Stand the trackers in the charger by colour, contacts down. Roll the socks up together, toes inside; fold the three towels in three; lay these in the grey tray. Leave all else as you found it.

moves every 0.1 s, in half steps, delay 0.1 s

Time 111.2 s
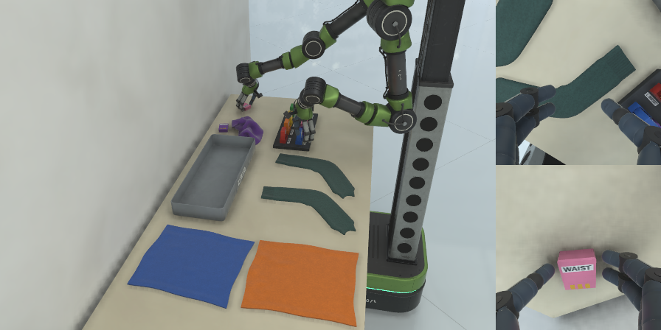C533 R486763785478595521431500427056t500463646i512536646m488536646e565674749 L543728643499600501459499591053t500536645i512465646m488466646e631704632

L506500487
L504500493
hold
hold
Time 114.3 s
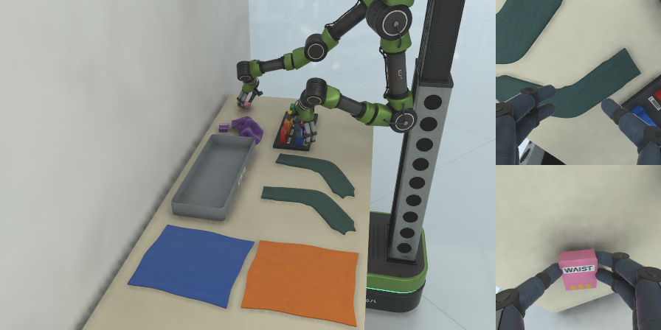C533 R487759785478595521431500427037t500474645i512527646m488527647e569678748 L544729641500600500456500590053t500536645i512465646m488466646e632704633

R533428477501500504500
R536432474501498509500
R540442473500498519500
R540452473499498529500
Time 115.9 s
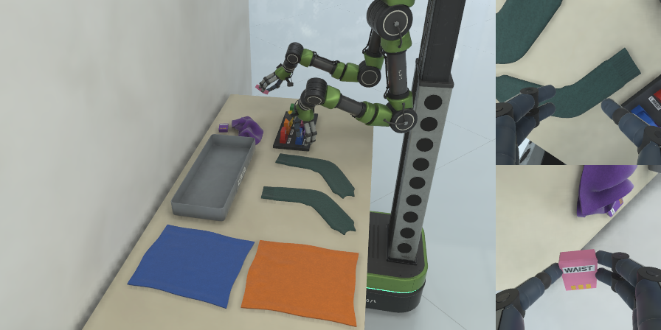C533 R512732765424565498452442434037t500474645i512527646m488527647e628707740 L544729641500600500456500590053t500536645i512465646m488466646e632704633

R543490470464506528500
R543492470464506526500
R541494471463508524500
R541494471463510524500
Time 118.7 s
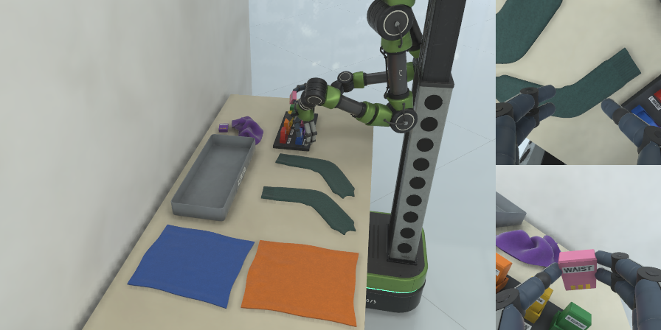C533 R546731738401504513508438578037t500473645i512527646m488527647e684693729 L544729641500600500456500590053t500536645i512465646m488466646e631704633

R523508480457512497500
R523508482457512497500
R523510482458512495500
R523510482458512493500
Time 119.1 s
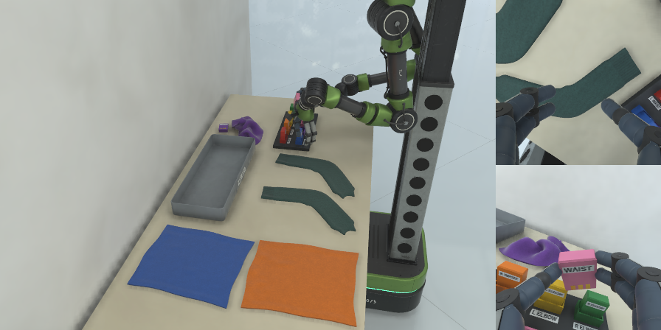C533 R549732735402508519513456589037t500473645i512527646m488527647e688691735 L544729641500600500456500590053t500536645i512465646m488466646e631704633

R523512482457512490500
R521512481457512490500
R523518482458512488500
R523522480460510487500
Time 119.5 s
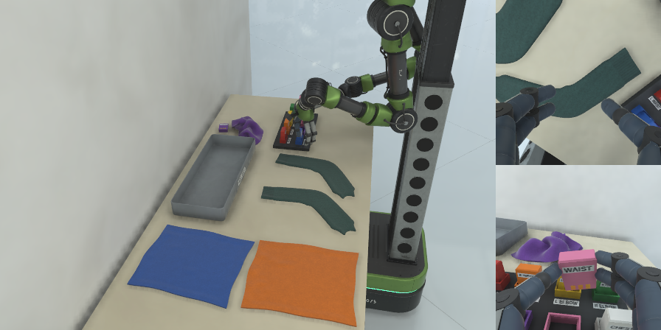C533 R553735732404519523519481596037t500473645i512527646m488527647e690689742 L544729641500600500456500590053t500536645i512465646m488466646e631704633

R523528482470508488500
R519532485482504492500
R514532490491502495500 L500500500
R508530494
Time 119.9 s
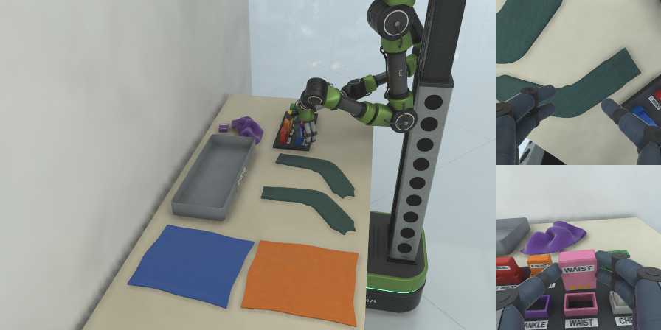C533 R557739729407529523523498597037t500473645i512527646m488527647e690688750 L544729641500600500456500590053t500536645i512465646m488466646e631704633

R503522497
R501514498
R501508498
hold
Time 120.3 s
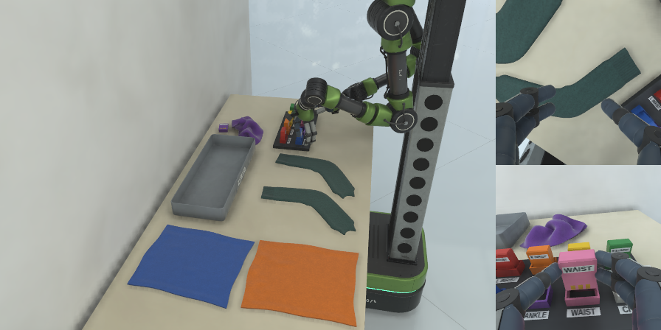C533 R558743729407530523524499597037t500473645i512527646m488527647e689689752 L544729641500600500456500590053t500536645i512465646m488466646e631704633

hold
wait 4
R498500499
hold
hold
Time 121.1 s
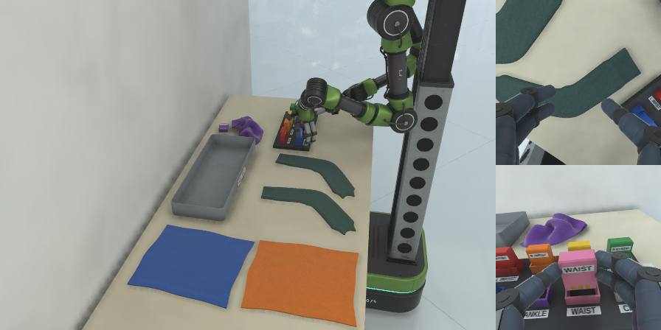C533 R558744728407530523524499597037t500473645i512527646m488527647e689689752 L544729641500600500456500590053t500536645i512465646m488466646e631704633

hold
hold
R500502500
R500504500
R500506500499500497500
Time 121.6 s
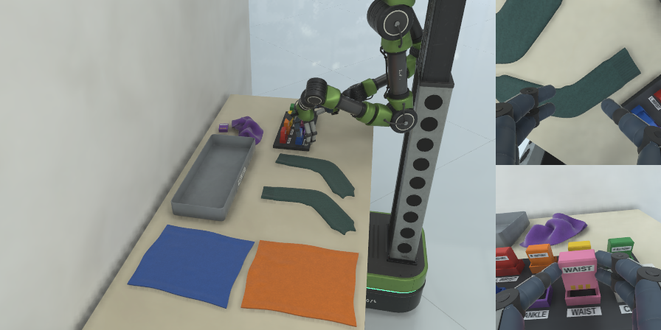C533 R558744728407530523524499597037t500473645i512527646m488527647e689689752 L544729641500600500456500590053t500536645i512465646m488466646e631704633

R499510502499502497500
R499512502
R499514502
R500514500
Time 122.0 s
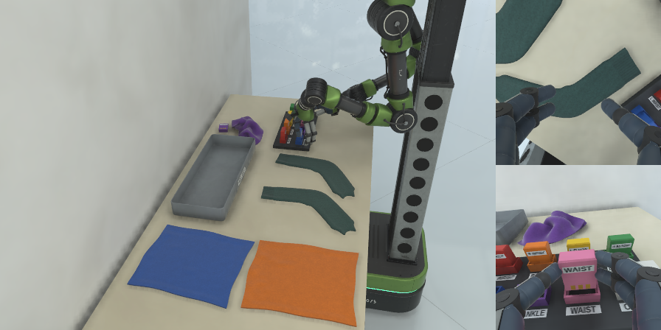C533 R558746729408531523524500597037t500473645i512527646m488527647e688690751 L544729641500600500456500590053t500536645i512465646m488466646e631704633

R500514500
R500514500
R502514501
R502514501
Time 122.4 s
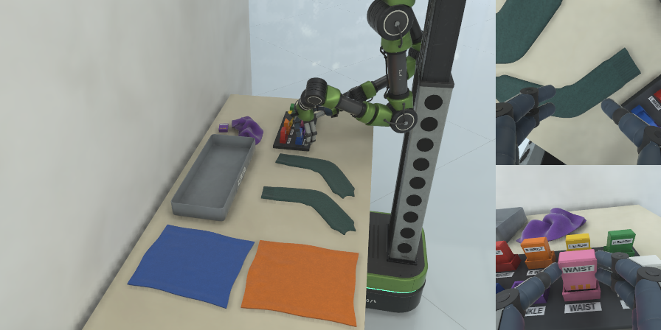C533 R557748729408531523525500597037t500473645i512527646m488527647e687690751 L544729641500600500456500590053t500536645i512465646m488466646e631704633

R500514500
R500514500
R501514498
R501512498
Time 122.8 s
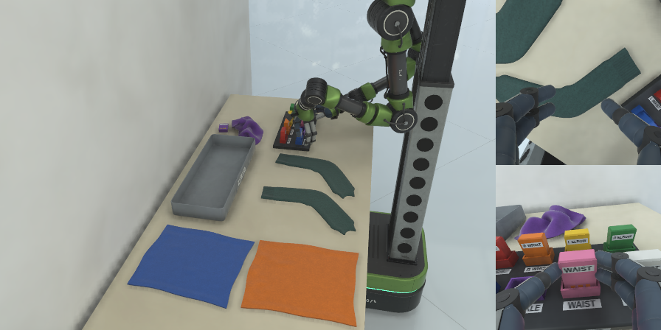C533 R557751729408531523525500597037t500473645i512527646m488527647e686691751 L544729641500600500456500590053t500536645i512465646m488466646e631704633

R501508498
R500506500
hold
hold
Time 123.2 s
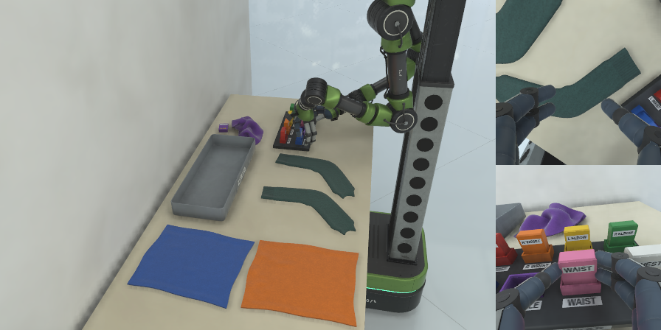C533 R557752729408531523525500597037t500473645i512527646m488527647e686691751 L544729641500600500456500590053t500536645i512465646m488466646e631704633

hold
Rt500514496i500488497m500487496
Rt500506499i500495499m500495499
Rt500499500i500501500m500501500
Rt500498500i500502500m500502500
Rt500497500i500503500m500503500
Rt500497500i500504500m500504500
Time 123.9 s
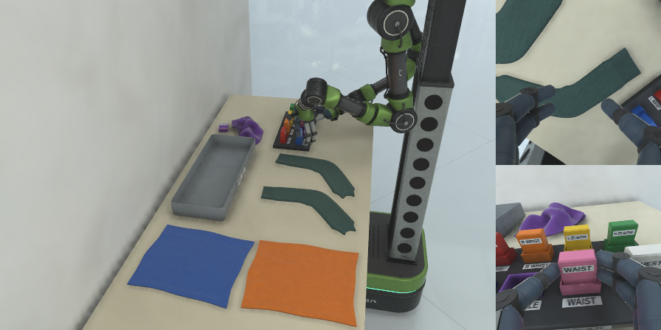C533 R557752729408532523525500597041t500471646i512529647m488529647e686692751 L544729641500600500456500590053t500536645i512465646m488466646e631704633

Rt500495500i500505500m500505500
hold
hold
hold
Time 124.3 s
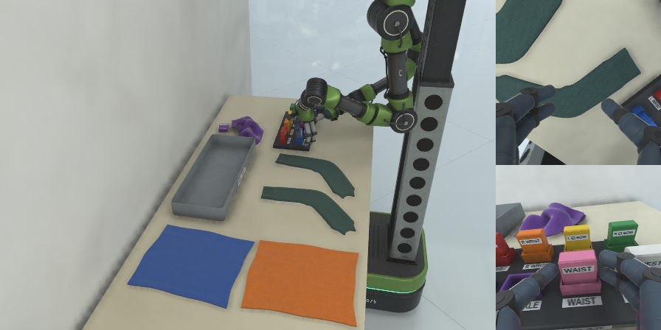C533 R557752729408531523525500597051t500466645i512533647m488533647e686692751 L544729641500600500456500590053t500536645i512465646m488466646e631704633

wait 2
R503496499t500498500i500502500m500502500
R504488499
R507474498t500499500i500501500m500501500
R509460499
R509448499
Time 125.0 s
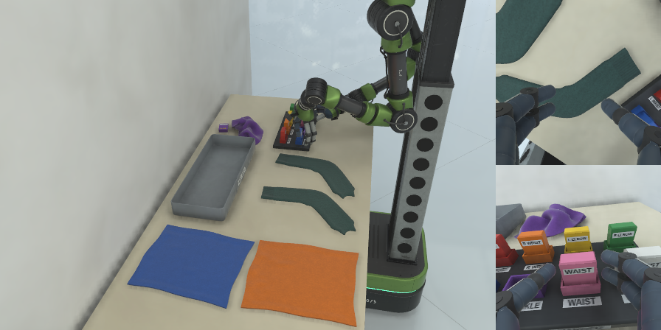C533 R558751729408532523525500597054t500464645i512535647m488535647e686691751 L544729641500600500456500590053t500536645i512465646m488466646e631704633

R507438498
R501436498
R494434500495502503500
R480432502484506503500
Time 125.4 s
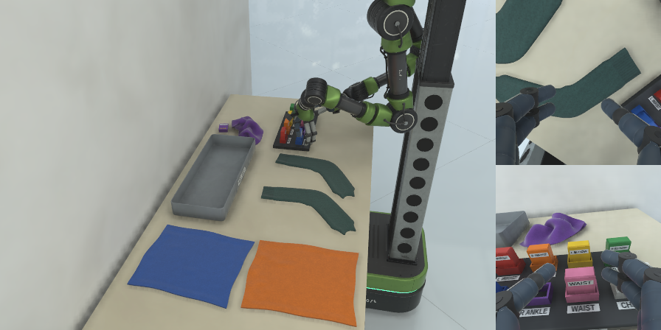C533 R559742728408532523524500597054t500464645i512535647m488535647e690688754 L544729641500600500456500590053t500536645i512465646m488466646e631704633

R469432505474508502500
R461440504466510500500
R456452505461510496500
R455464504460508493500
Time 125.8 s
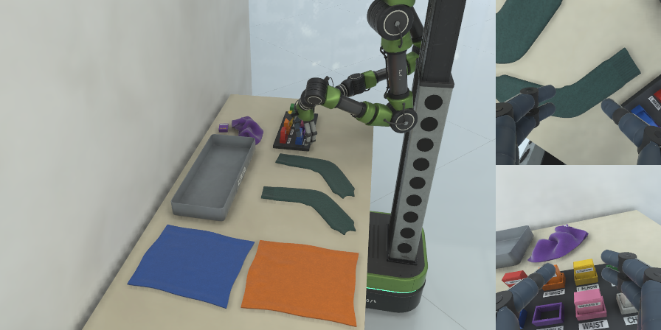C533 R555731729409534523528511595054t500464645i512535647m488535647e691688751 L544729641500600500456500590053t500536645i512465646m488466646e631704633

R453472504461508492500
R450478505463508490500
R448482504464506488500
R448486506464506488500
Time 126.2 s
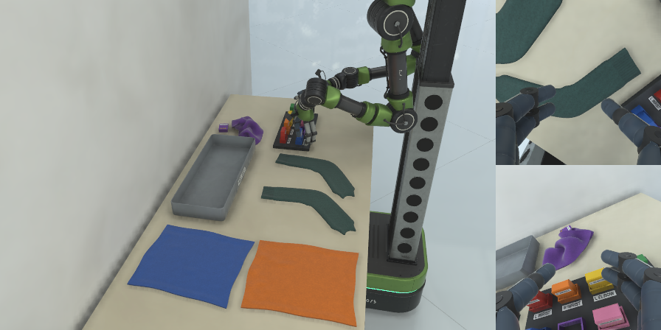C533 R548726729411541519533529590054t500464645i512535647m488535647e687692744 L544729641500600500456500590053t500536645i512465646m488466646e631704633

R446490506464506486500
R444494505467506485500
R442496504468506483500
R439498506468506483500
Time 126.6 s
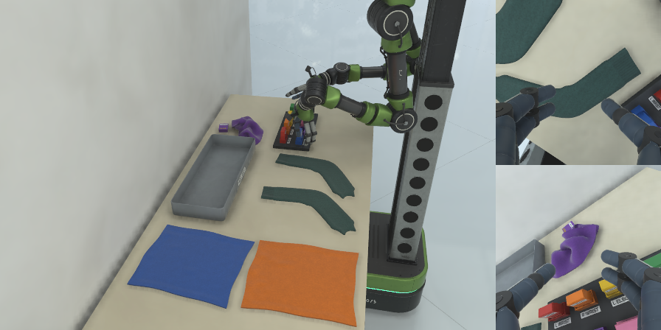C533 R538725730415552512539545580054t500464645i512535647m488535647e678697739 L544729641500600500456500590053t500536645i512465646m488466646e631704633

R437498505466508481500
R433500506467508479500
R431502505468508477500
R429506505468508477500
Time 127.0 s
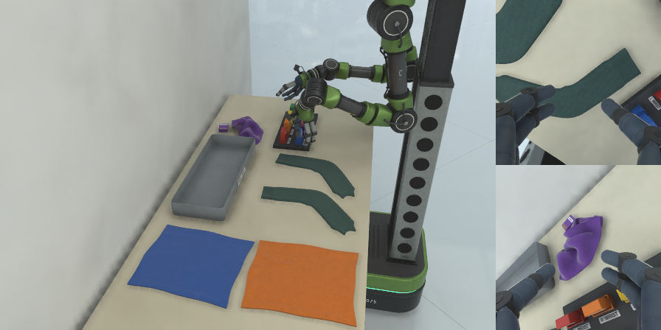C533 R528725731422562505547555569054t500464645i512535647m488535647e666702737 L544729641500600500456500590053t500536645i512465646m488466646e631704633

R427508506468510475500
R423510505469512473500
R420510506469512473500
R420512506469514471500
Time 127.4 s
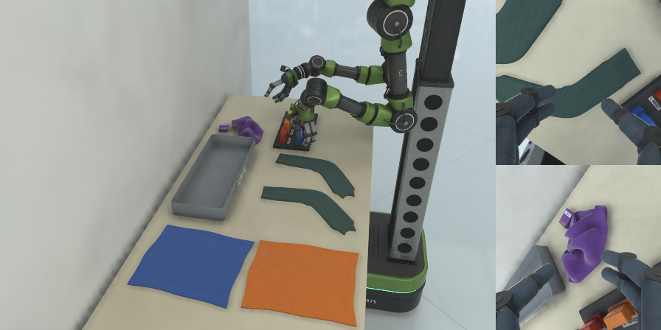C533 R516726731431572496558559556054t500464645i512535647m488535647e650706737 L544729641500600500456500590053t500536645i512465646m488466646e631704633

R420514506471514472500
R418514505472516470500
R418514505474516471500
R418514505474516469500
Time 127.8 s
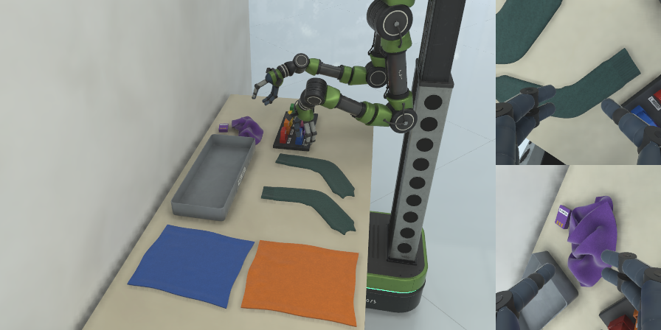C533 R504729732441580489570557543054t500464645i512535647m488535647e632707739 L544729641500600500456500590053t500536645i512465646m488466646e631704633

R418516505475518467500
R418516507477518467500
R416516507479518468500
R415516508481518467500
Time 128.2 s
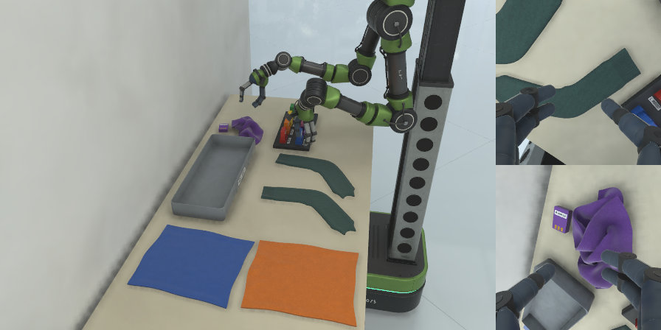C533 R489733733457588480585547526054t500464645i512535647m488535647e613704740 L544729641500600500456500590053t500536645i512465646m488466646e632704633

R415516508484518465500
R419514510486518466500
R425512510487516469500
R434510508490512472500
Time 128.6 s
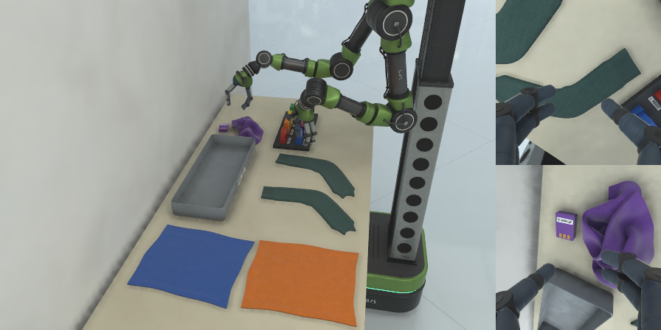C533 R475736734473593474594531513054t500464645i512535647m488535647e593696742 L544729641500600500456500590053t500536645i512465646m488466646e632704633

R444506509492510472500
R453504508495508475500
R460500508497506476500
R468500507497504478500
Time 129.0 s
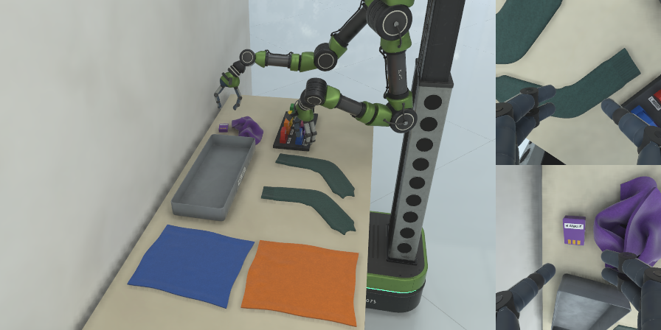C533 R465738736487595470599516505054t500464645i512535647m488535647e576685744 L544729641500600500456500590053t500536645i512465646m488466646e632704633

R477496505499502479500
R486496504497500482500
R493496502500500487500
hold
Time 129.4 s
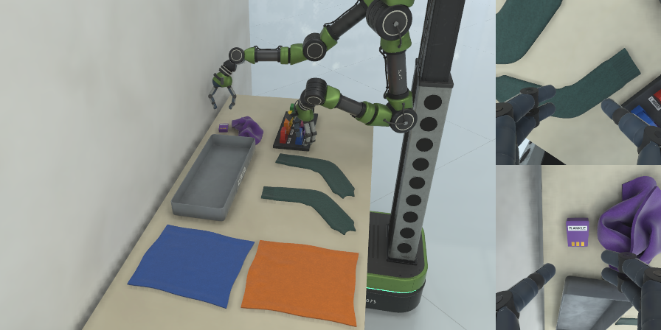C533 R461738736498595469600503504054t500464645i512535647m488535647e565674746 L544729641500600500456500590053t500536645i512465646m488466646e632704633

hold
R502498501501500498500
hold
hold
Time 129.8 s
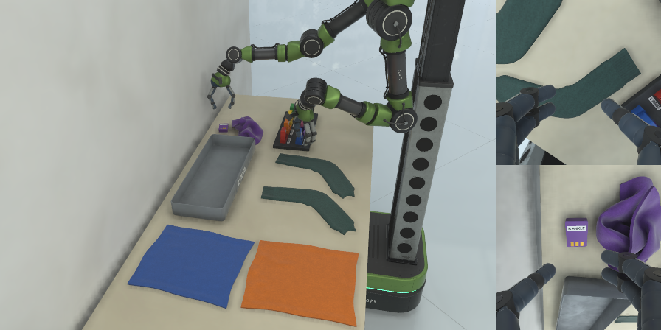C533 R460738737501595469600500504054t500464645i512535647m488535647e562671746 L544729641500600500456500590053t500536645i512465646m488466646e632704633

hold
hold
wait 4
R504502501 L502504501
R504514501e499516502 L502516501e498518499
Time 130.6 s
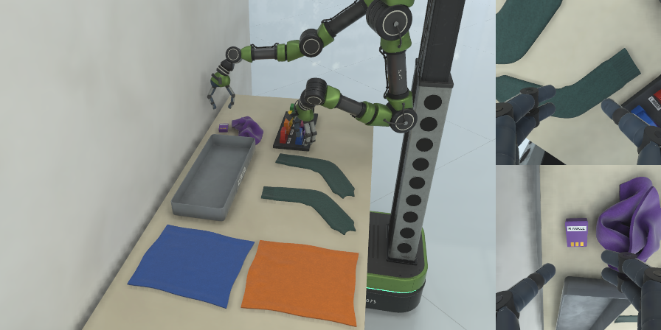C533 R460738737502595469600499504054t500464645i512535647m488535647e562671746 L544729641500600500456500590053t500536645i512465646m488466646e632704633

R504532501e499534502 L502534501e498536499
R504552499e497548501 L502552501e500550500
R503560499e496548501 L502562501e502554501
R503560499e496548501 L503560499e500554500
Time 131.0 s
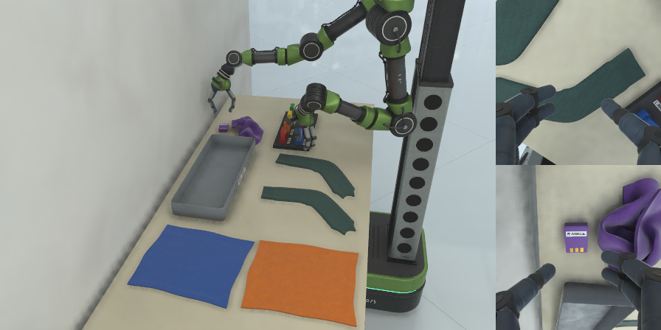C533 R460744737502595469600499504054t500464645i512535647m488535647e562675746 L544735641500600500456500590053t500536645i512465646m488466646e632708633

R502556501e496548501 L503558499e500554500
R502552501e497550501 L503554499e498554499
R502544501e499554502 L502546501e494556498
R503528499e500546500 L502530501e492548498
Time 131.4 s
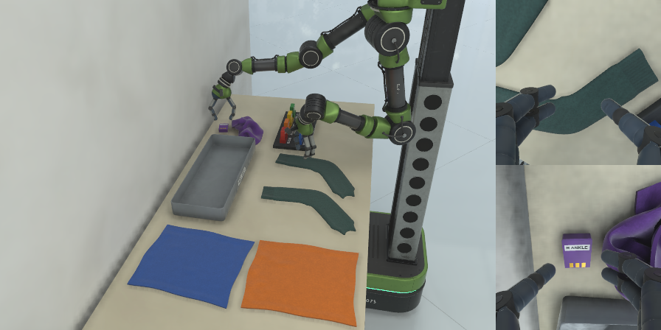C533 R460754737502595469600499504054t500464645i512535647m488535647e562684746 L544745641500600500456500590053t500536645i512465646m488466646e632717633

R503514499
hold
hold
hold
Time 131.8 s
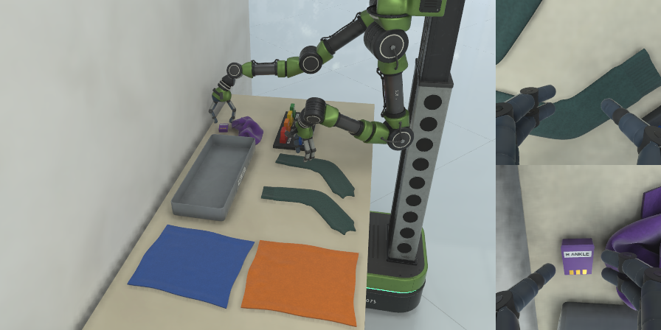C533 R460757737502595469600499504054t500464645i512535647m488535647e562690746 L544747641500600500456500590053t500536645i512465646m488466646e632723633

R502500501
R502504501
R502508501
R502514501
R502518501499502502500
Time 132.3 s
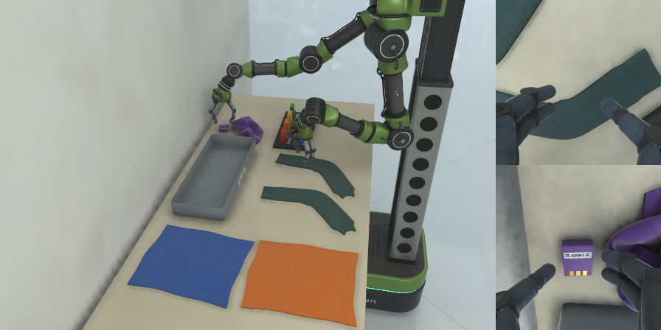C533 R460757737502595469600499504054t500464645i512535647m488535647e562690746 L544747641500600500456500590053t500536645i512465646m488466646e632723633

R503520499
R503520499499504502500
R503518499
R502512501500504500500
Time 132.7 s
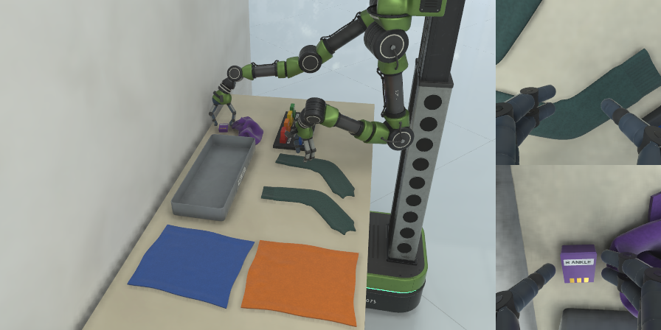C533 R460761737501595469600500503054t500464645i512535647m488535647e561689746 L544747641500600500456500590053t500536645i512465646m488466646e632723633

R502508501
hold
R503502499
hold
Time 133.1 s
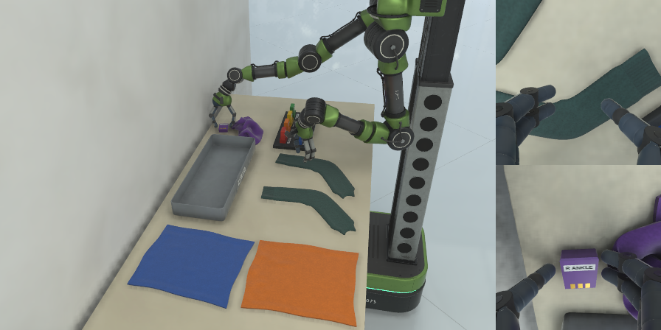C533 R460762737500595469600500501054t500464645i512535647m488535647e561688746 L544747641500600500456500590053t500536645i512465646m488466646e632723633

hold
hold
Rt500504500i500496500m500496500
Rt500505500i500495500m500495500
Rt500505500i500495500m500495500
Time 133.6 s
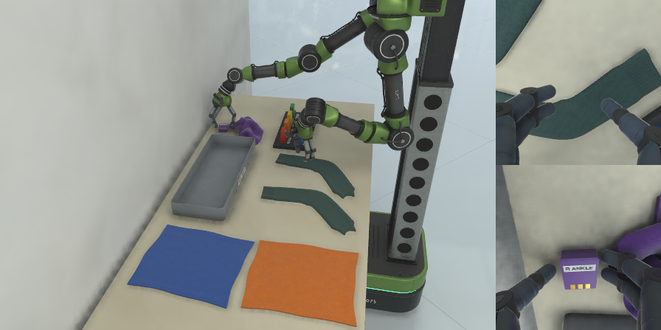C533 R460763736500595469600500501050t500466645i512533647m488533647e561688746 L544747641500600500456500590053t500536645i512465646m488466646e632723633

Rt500505500i500495500m500495500
Rt500505500i500495500m500495500
Rt500505500i500495500m500495500
Rt500501500i500499500m500495500
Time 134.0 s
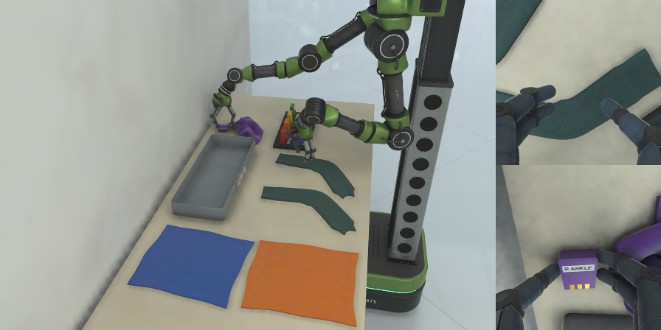C533 R460763736500595469600500501040t500471646i512528647m488527647e561688746 L544747641500600500456500590053t500536645i512465646m488466646e632723633

Rt500507498i500495499m500495499
Rt500514496i500490498m500490497
Rt500519494i500485497m500486496
Ri500486496
hold
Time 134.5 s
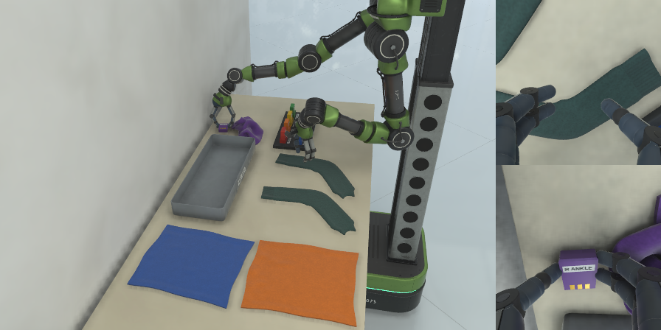C533 R460763736501595469600500501037t500473645i512528647m488527647e561688746 L544747641500600500456500590053t500536645i512465646m488466646e632723633

R504498501499500502500t500515496i500488497m500488497
Rt500512497i500490498m500490498
hold
hold
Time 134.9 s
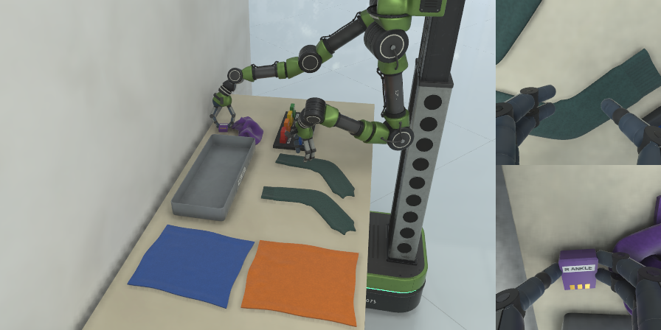C533 R460763737500595469600500501037t500473645i512528646m488527647e561689746 L544747641500600500456500590053t500536645i512465646m488466646e632723633

hold
R502496501 L502496501
R503486499e496480501 L502486501e498486499
R503470499e496464501 L502470501e498470499
R503450499e496450501 L502452501e498454499
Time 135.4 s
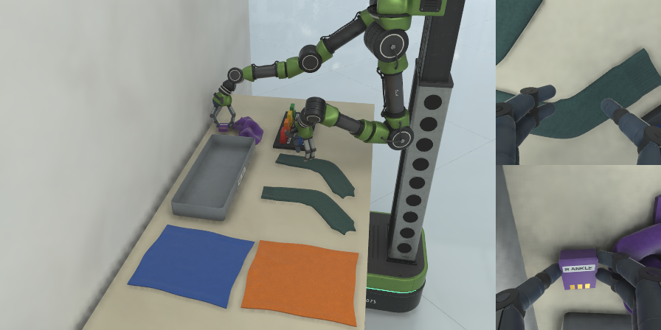C533 R460762737500595469600500501037t500473645i512528647m488527647e561689746 L544746641500600500456500590053t500536645i512465646m488466646e632723633

R502436501e498446499 L503438499e494448498
R504430501e500446500 L503432499e492448499
R504434501e500444500 L502436501e494446498
R504436499e498442499 L502440501e494446498
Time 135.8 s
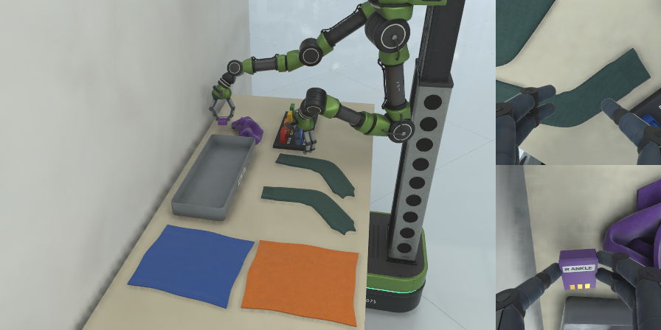C533 R460752737500595469600501501037t500473645i512528647m488527647e562681746 L544736641500600500456500590053t500536645i512465646m488466646e631715633

R503440499e496440501 L502442501e496444499
R503442499e496438501 L502444501e498444499
R502442501e496438501 L502444501e498444499
R502442501e496438501 L502446501e498444499
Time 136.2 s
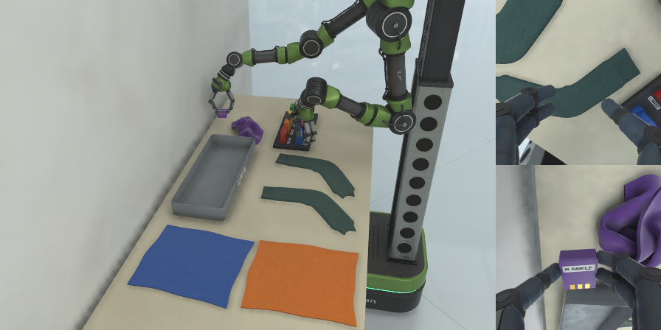C533 R460743736500595469600500501037t500473645i512528647m488527647e562672746 L544727641500600500456500590053t500536645i512465646m488466646e631706633

R502442501e496440501 L503444499e498446499
R504446501e496440501 L503448499e498446499
R504458499e491436501 L502458501e503446499
R504474499 L502474501
